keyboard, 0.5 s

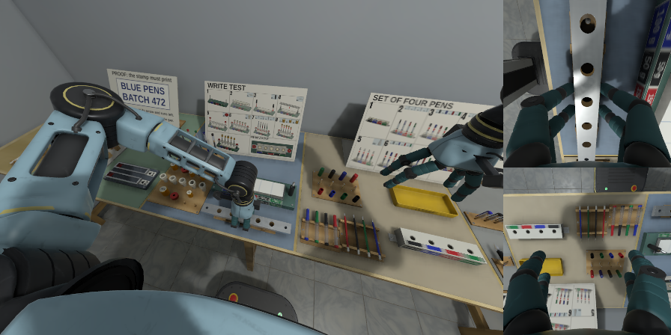R 381 314 216, 0 100 0, -97 0 26, 112, tips 19 -66 131, 19 66 131, -19 66 131, -19 -66 131. L -24 542 235, 0 100 0, 25 0 97, 32, tips 19 24 131, 19 -24 131, -19 -24 131, -19 24 131. Base. Head 15 50. Camera 568, 0 77 64, 100 0 0

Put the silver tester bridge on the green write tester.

L> d2 r31 w7 x18 thumb 0 -13 -6 index 0 22 -10 middle 0 22 -10 ring 0 -22 -10
